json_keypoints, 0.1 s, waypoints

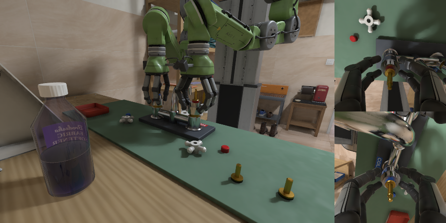R 488 -77 94, 0 -1 -100, 96 29 0, 40, tips 19 -28 146, 18 28 147, -18 28 146, -18 -28 146. L 490 84 95, 0 0 -100, 4 -100 0, 40, tips 18 27 146, 18 -28 146, -18 -28 146, -18 28 146. Base. Camera 911 328 228, -73 -62 -30, -65 76 0
{"right": {"points": [488.6, -75.9, 214.3, 459.8, -85.4, 94.4, 517.1, -67.9, 94.2], "thumb": [18.6, -27.7, 146.3], "index": [18.4, 28.2, 146.5], "middle": [-18.4, 28.2, 146.2], "ring": [-18.4, -27.8, 146.0]}, "left": {"points": [489.4, 84.0, 214.9, 491.0, 54.5, 94.8, 488.3, 113.9, 94.9], "thumb": [18.5, 27.5, 146.3], "index": [18.4, -28.1, 146.1], "middle": [-18.4, -27.9, 146.2], "ring": [-18.4, 27.7, 146.1]}, "base": [0.0, 0.0, 0.000]}

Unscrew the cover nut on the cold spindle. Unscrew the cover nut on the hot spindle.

{"right": {"points": [488.0, -76.0, 214.6, 463.3, -72.2, 94.5, 513.5, -80.3, 94.7], "thumb": [18.6, -23.8, 146.2], "index": [18.4, 23.3, 146.5], "middle": [-18.4, 21.3, 146.2], "ring": [-18.4, -23.8, 146.0]}, "left": {"points": [489.9, 84.2, 214.4, 480.6, 62.3, 94.4, 499.4, 106.2, 94.5], "thumb": [18.5, 23.6, 146.3], "index": [18.4, -21.2, 146.1], "middle": [-18.4, -24.0, 146.1], "ring": [-18.4, 23.8, 146.1]}, "base": [0.2, -0.6, 0.000]}
